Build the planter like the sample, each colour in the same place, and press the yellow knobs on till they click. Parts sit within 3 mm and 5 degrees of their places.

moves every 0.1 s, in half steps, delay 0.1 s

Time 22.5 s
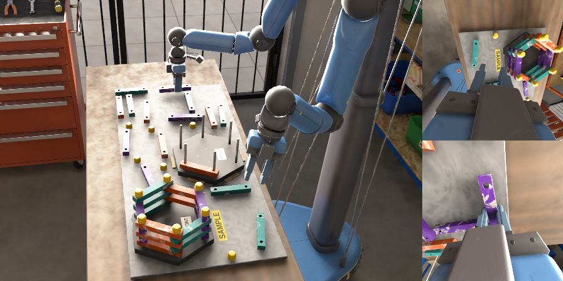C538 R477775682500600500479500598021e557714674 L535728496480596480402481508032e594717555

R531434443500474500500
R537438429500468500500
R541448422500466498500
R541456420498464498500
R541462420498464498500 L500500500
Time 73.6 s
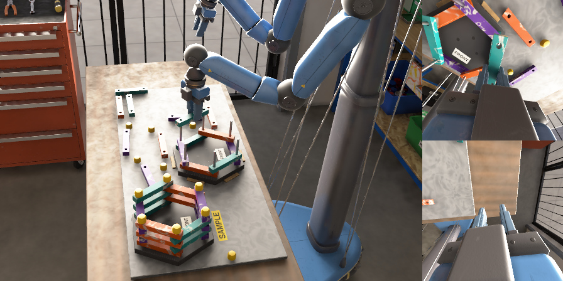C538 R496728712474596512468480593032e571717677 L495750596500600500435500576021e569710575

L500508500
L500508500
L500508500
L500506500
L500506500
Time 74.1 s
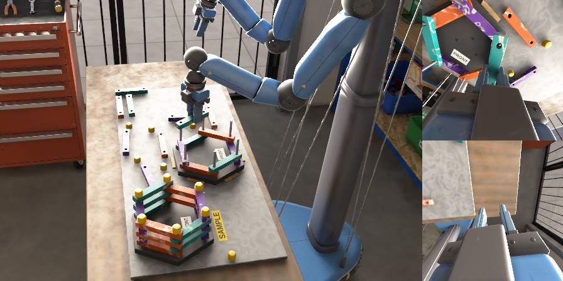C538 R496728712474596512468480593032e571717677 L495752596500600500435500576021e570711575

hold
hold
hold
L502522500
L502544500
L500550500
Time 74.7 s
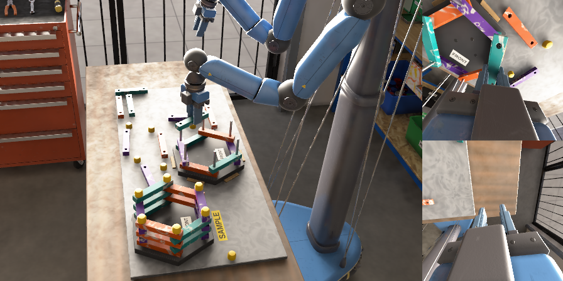C538 R496728712474596512468480593032e571717677 L495756596501600500435501576021e570711575

L500546500
L500536498
L500526498500500502511
L500512500
hold
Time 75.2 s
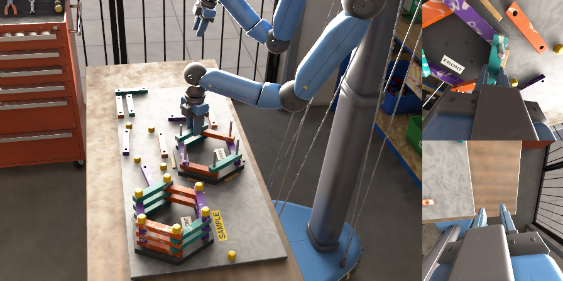C538 R496728712474596512468480593032e571717677 L495766596500600499435500576021e571711574

hold
L500500500
hold
hold
hold
L500472500
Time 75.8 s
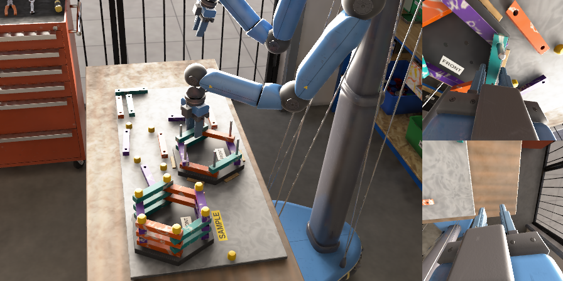C538 R496728712474596512468480593032e571717677 L495767596500600499435500576032e572712574

L500442502
L498422514500506500500
L497418530500514498500
L492442553500524498500
L489476573500532500500
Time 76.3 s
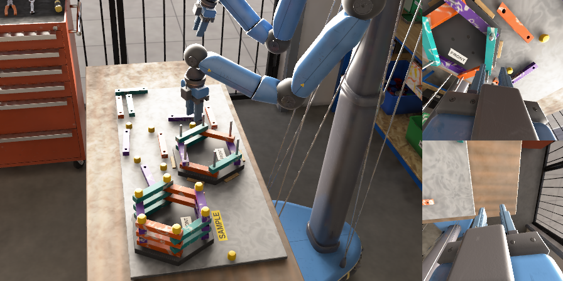C538 R496728712474596512468480593032e571717677 L494749602500600500444500583032e567709578

L489506581500534500500
L489528581500534500500
L488544579500536500500
L488554577502536500500
L489562573502532500500
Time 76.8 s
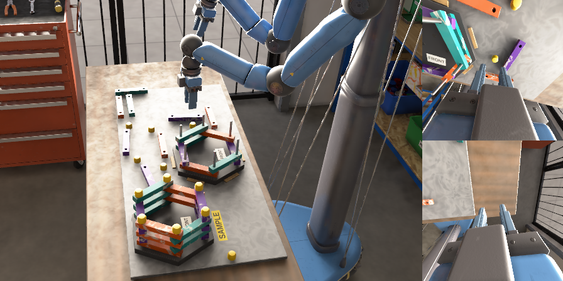C538 R496728712474596512468480593032e571717677 L490757625500600500475501597032e561704588

L490564567500528500500
L493554548500522500500
L497542528502514500500
L498524512
L500506502
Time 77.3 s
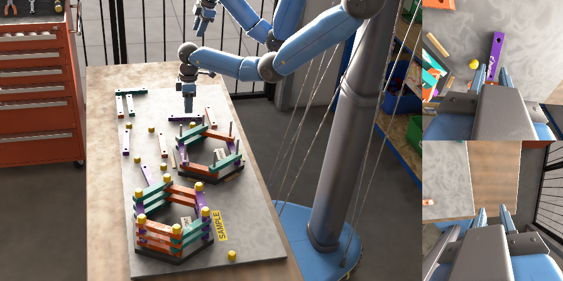C538 R496728712474596512468480593032e571717677 L489770636501600500492501600032e555698595

hold
hold
L500514500
L500530500
L500536500
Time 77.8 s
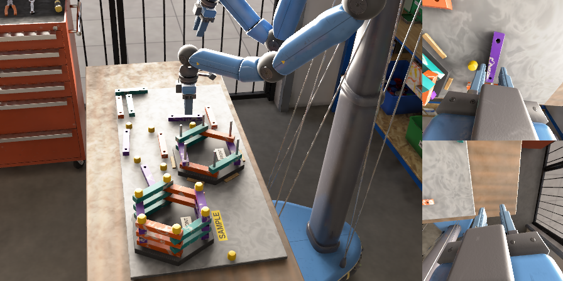C538 R496728712474596512468480593032e571717677 L489773636501600500492500600032e555697595

L498534500
L500528500
L502522500
L500512500
hold
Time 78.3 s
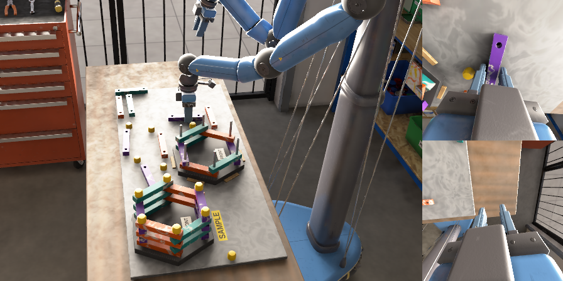C538 R496728712474596512468480593032e571717677 L489781636501600500492500600032e553695597

hold
L500498500500500502468
hold
L502500500500500500500
hold
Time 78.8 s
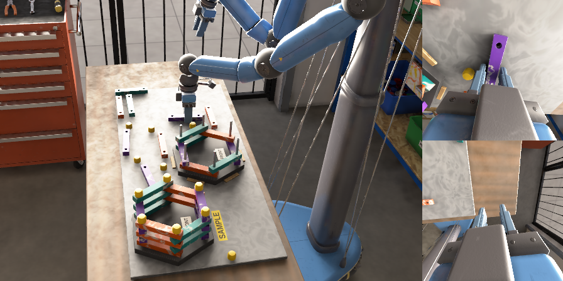C538 R496728712474596512468480593032e571717677 L489780636500600500492500600032e553696597

hold
hold
hold
hold
L500470498
L503440494500504500500
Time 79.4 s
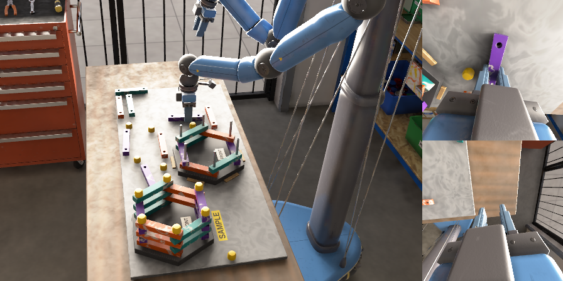C538 R496728712474596512468480593032e571717677 L488778636500600500492500600021e554697596

L511420482500512500500
L522408469500522500500
L530416459500530498500
L535432451498536498500
L538448448498538500500
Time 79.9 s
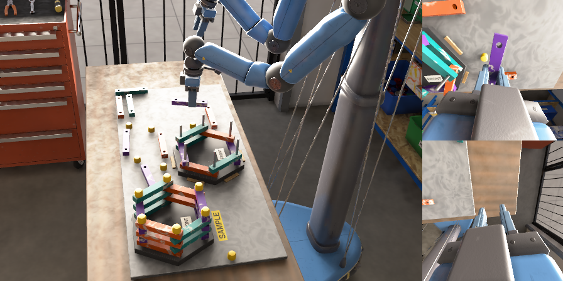C538 R496728712474596512468480593032e571717677 L494756628499600500514500599021e564705588

L538458448498538500500
L536466450498538498500
L536472450498538498500
L536480448500536502500
L536484450501536506500
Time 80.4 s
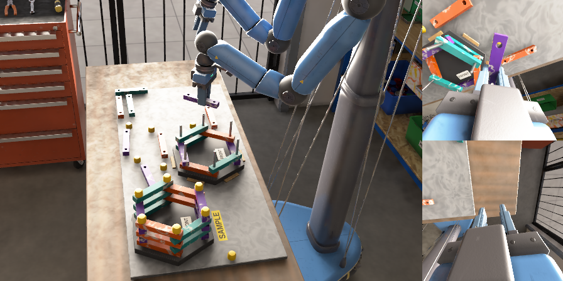C538 R496728712474596512468480593032e571717677 L504747614499600500548500588021e574712580

L536486450503536509500
L535488451503536509500
L535490451501536508500
L535492451499536508500
L533494451497536508500
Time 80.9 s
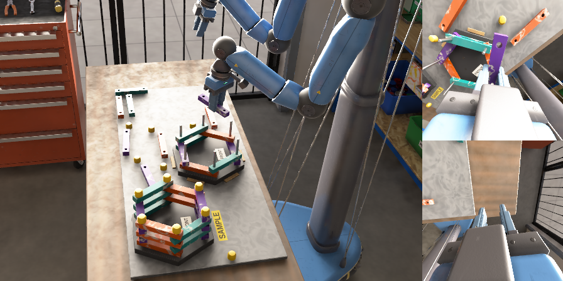C538 R496728712474596512468480593032e571717677 L514744600491600504575504566021e588716571

L533496451495536505500
L535498451495536503500
L536500450495536503500
L535504451494534501500
L532506457494532499500
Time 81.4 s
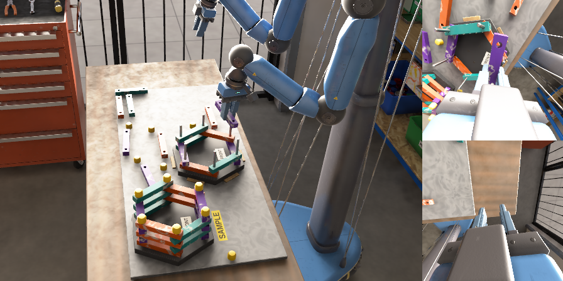C538 R496728712474596512468480593032e571717677 L524744586489599503593510536021e601718566

L525508464494528499500
L519512471494522497500
L513516482497514493500
L508520491497506491500
L503514496
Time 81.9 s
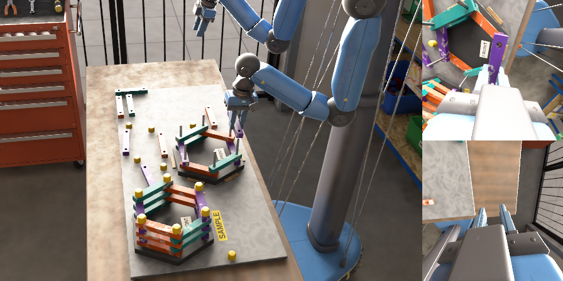C538 R496728712474596512468480593032e571717677 L529748579493600501598506519021e606718565

hold
L500500500500500500500
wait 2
L500502500
L500504500500502498500
L500506500499502496500
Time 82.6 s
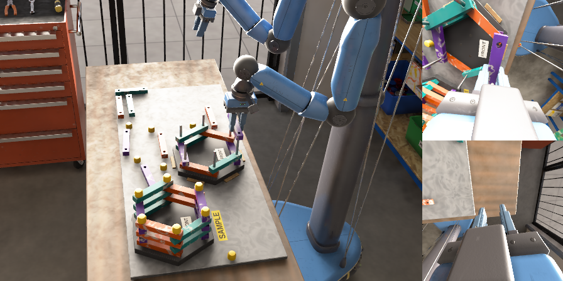C538 R496728712474596512468480593032e571717677 L529749579494600501598505518021e606718565

L500508500
L500508500500500498500
L500508500501500496500
L500508500499500496500
L500508500
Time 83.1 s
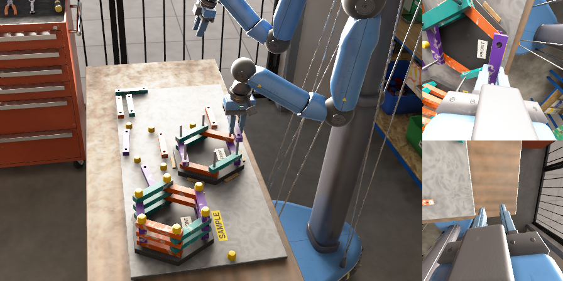C538 R496728712474596512468480593032e571717677 L529751579498600501598502518021e604718565

L500508500498500498500
L502508500
L500504500500500498500
hold
hold
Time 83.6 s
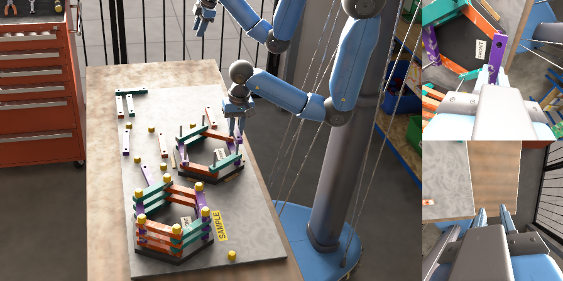C538 R496728712474596512468480593032e571717677 L529753579500600500598500518021e604718565

hold
L502522500
L502544500
L500550500
L500546500
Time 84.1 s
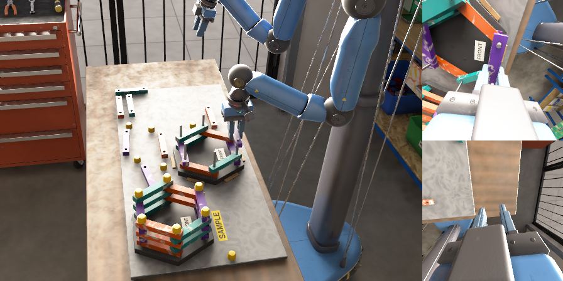C538 R496728712474596512468480593032e571717677 L529759579500600500598500518021e605718565

L500536500
L502524500500500500511
L502512500
hold
hold
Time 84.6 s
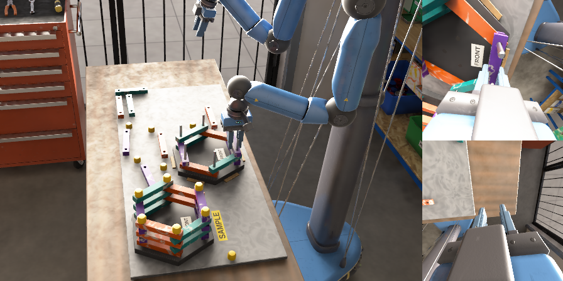C538 R496728712474596512468480593032e571717677 L529766579500600500598500518021e607718565

hold
hold
hold
hold
L500470500
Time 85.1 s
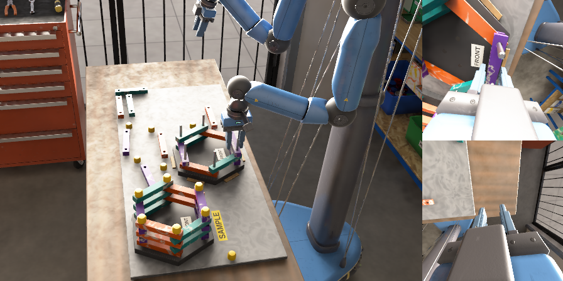C538 R496728712474596512468480593032e571717677 L529767579500600500598500518032e607718565

L500440502500500502500
L495422517501500506500
L489418539503500509500
L480438565504500509500
L472466588505498507500
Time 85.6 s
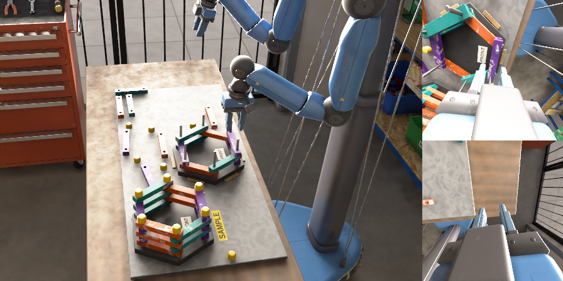C538 R496728712474596512468480593032e571717677 L526748587494600502598506518032e601718566

L468492598502498500500
L468510600499500494500
L470524598498500489500
L471534594498500489500
L471542590499500494500
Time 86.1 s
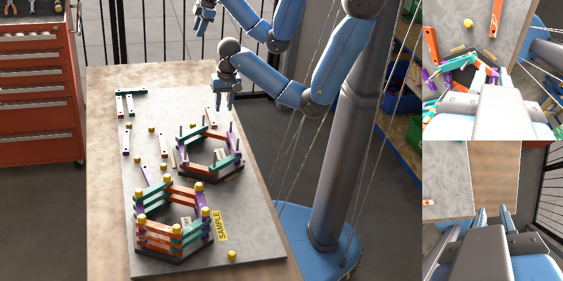C538 R496728712474596512468480593032e571717677 L518751615499600500598501518032e585715576

L474550587
L475558581500500500500
L477562571
L485556548
L491546525
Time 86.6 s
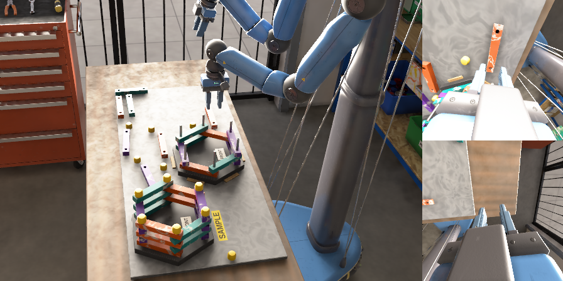C538 R496728712474596512468480593032e571717677 L512766635500600499598500518032e575710587

L497526508
L500508500
hold
hold
L500516500
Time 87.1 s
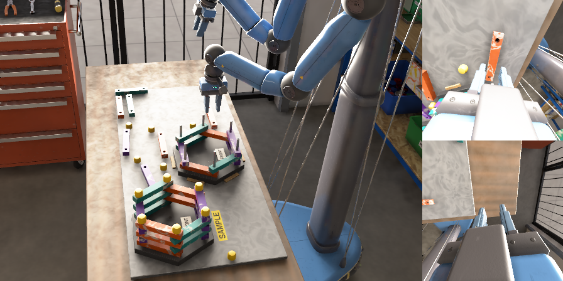C538 R496728712474596512468480593032e571717677 L511770636500600500598500518032e575710587

L500532500
L498536500
L498534500
L500530498
L502522498
